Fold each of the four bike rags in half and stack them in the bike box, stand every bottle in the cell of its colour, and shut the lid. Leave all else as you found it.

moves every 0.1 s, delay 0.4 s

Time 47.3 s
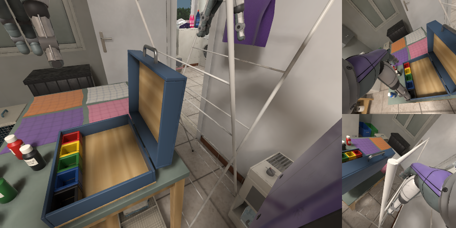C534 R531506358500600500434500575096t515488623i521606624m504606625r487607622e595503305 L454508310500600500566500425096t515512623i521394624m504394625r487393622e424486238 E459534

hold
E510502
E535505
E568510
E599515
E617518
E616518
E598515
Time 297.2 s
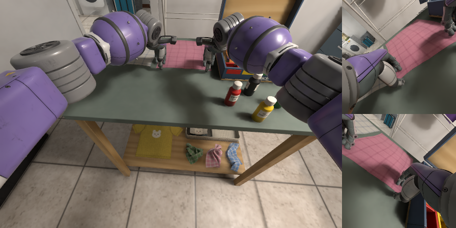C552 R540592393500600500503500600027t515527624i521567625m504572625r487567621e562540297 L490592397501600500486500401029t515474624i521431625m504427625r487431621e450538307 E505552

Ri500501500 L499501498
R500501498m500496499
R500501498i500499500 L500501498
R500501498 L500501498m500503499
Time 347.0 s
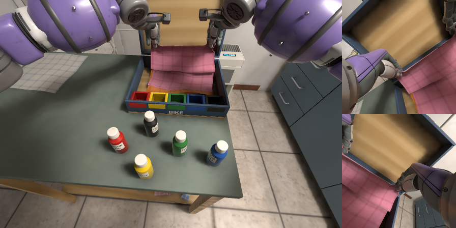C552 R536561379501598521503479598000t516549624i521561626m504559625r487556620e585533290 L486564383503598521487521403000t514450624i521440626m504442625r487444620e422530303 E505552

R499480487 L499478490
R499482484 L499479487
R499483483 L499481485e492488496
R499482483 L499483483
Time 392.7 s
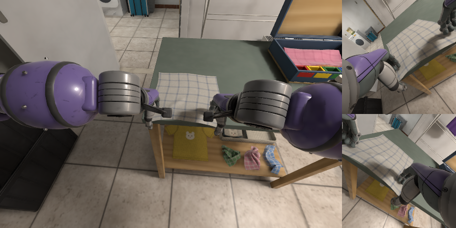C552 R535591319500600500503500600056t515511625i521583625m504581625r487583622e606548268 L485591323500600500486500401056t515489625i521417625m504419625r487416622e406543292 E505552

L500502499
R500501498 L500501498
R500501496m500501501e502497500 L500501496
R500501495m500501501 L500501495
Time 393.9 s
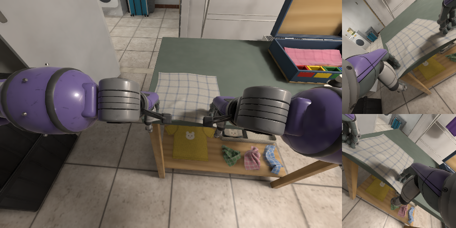C552 R534593316500600501504499600059t515511625i521583625m504588626r487583622e606548268 L485593321500600501486501401059t515489624i521417625m504414625r487416622e406544291 E505552

Lm500505500
Rt500502500i500497500m500498500r500497500 Lt500498500i500503500r500503500
Rt500508500i500491500m499500500r500492500 Lt500492500i500508500m499509500r500508500
Rt500511500i500488500r500488500 Lt500488500i500512500m499512500r500512500
Rt500507500i500493500r500493500 Lt500489500i500510500m500512500r500507500
Rt500503499i500498499m500496500 L500502499t500497499i500502499m500502499r500504500
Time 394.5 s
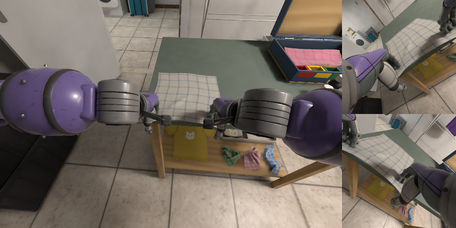C552 R535593315500600501503499600057t515511625i521583625m504583625r487583622e606548268 L485593320500600501486501401058t515489624i521417625m505416625r487417622e405544291 E505552

Ri500497500m500498501r500498500 Lt500501500i500502500m500501499r500502500
Rt500503500i500495500m500493500r500497500 Lt500501500m500502499r500504500
Rm500488500 Lt500493499i500505500m500505500r500505500
Ri500496500m500488500r500499500 Lt500499500i501502500m500501500r500501500
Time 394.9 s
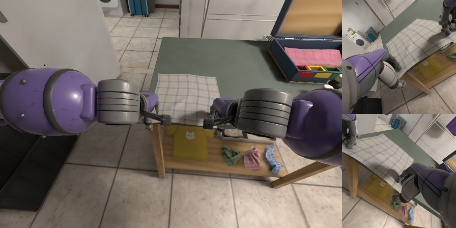C552 R534593315500600501503499600044t515520625i521576626m504583625r487573622e606548268 L485593320500600501486501401037t515478625i520428625m504424626r487427622e405544291 E505552

Rt500504499i500496499m500499499 Lt500498500m500504500
Rt501511498i500492499m500498499r500498500 Lt500497500i500504500m500501500r500501500
Rt500502500i500498500r500497500 Lt501490498i500507499m500503500
Rt500506499i500497500m500495500 Lt500501500i500502500m500503500r500499500
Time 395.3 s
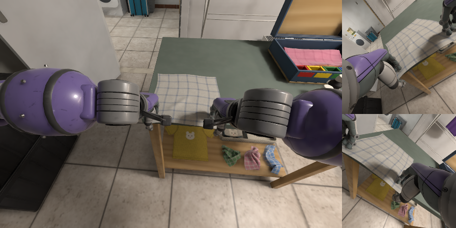C552 R535593315500600501503499600037t515522624i521572626m504578626r487570622e606548268 L485593320500600501486501401034t515476624i520428625m504426625r487431622e405544291 E505552

Rt499494501i500503500m500498500r500502500
Rm500495500 Li500501500
hold
hold
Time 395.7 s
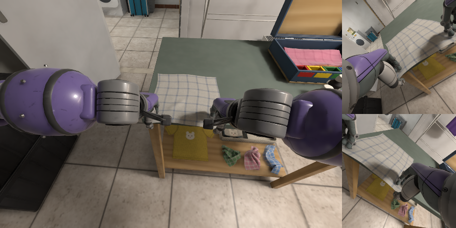C552 R535593315500600501503499600028t516529624i521567625m504577625r487568622e606548268 L485593320500600501486501401027t516471623i521429626m504428625r487432622e405544291 E505552

R500502498501500500500t500505499i500499500m500499500r500497500 L499501498501500499500
R501502498504500500500t501511498i500495499m500498499r500497500 L499501497504500499500
R501503497507500500500t501514497i500493499m500497499 L499502496507500499500i501503499e498502497
R501503497510500500500m500496499 L499503497510500499500e498505496
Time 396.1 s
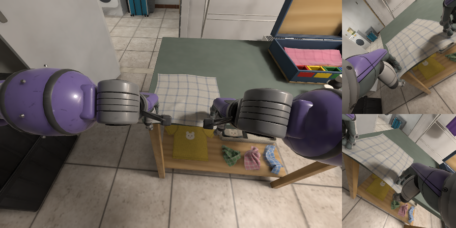C552 R535593315500600501503499600033t515524624i521569625m504576625r487571622e606548268 L485593320500600501486501401032t515476624i521429626m504430625r487429622e405544291 E505552

R500503497512500500500t499491502i500505501m500494501r500503500 L499503497512500499500
R500504497513501500500i500507501 L500503497513500498500i500501500
R500504498515501499500i500508501r500502500 L500504498515500498500
R500505498516500499500 L500505499516500498500i499499500
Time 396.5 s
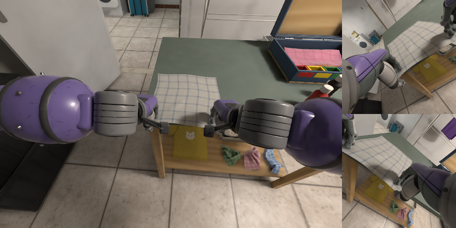C552 R535593315500600509503491600019t516535622i521565624m504574625r487568622e607549266 L485593319501600508486508401031t515477624i521430625m504430625r487429622e404545290 E505552

R500505498516500500500i500500501 L500504498516500498500e500512494
R500506498516500500500i500498500 L500505499516500498500m500499501e500512494
R500506499517500499500 L500505499517500497500e501515493
R500506499518500499500 L500505499518500497500e502517492
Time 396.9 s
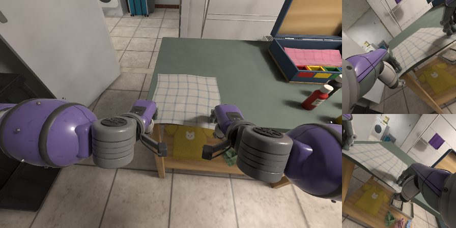C552 R535594315502596529504471596031t515525624i521571625m504570626r487570622e608554262 L485595319504596529486529405030t515477624i522432625m504431625r487429622e404550287 E505552

R500506499519500500500 L500506500518500497500e503516492
R500507500519500500500 L500506500518500497500e504516493
R500506500518500499500m500501500 L500505500518500498500e505515494
R500506501517500499500 L500505501517500498500e506513495
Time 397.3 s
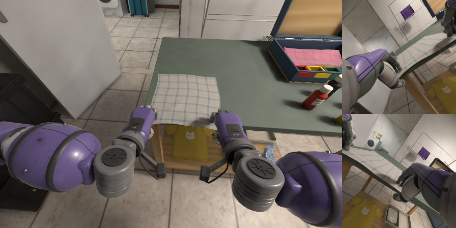C552 R535596315502586552503448585030t514524625i521570625m504569625r487570622e608559257 L485596319507585551488552415031t515477624i521430625m504431625r487429622e404556284 E505552

R500505502515500500500 L500504501514500498500
R500504501512500500500 L500503500512500498500
R500502500507500500500 L500502500507500499500
R500501500
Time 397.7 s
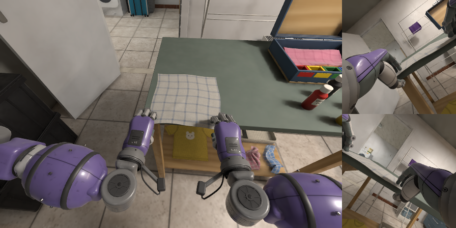C552 R535597315503569573503427569030t514524625i521570625m504569625r487570622e607566253 L485597319510569572490573432031t515477624i521430625m504430626r487429622e405563281 E505552

hold
hold
hold
Rt501503500i500497500m500497500r500497500 Lt500498500i500501500m500504499r500503500
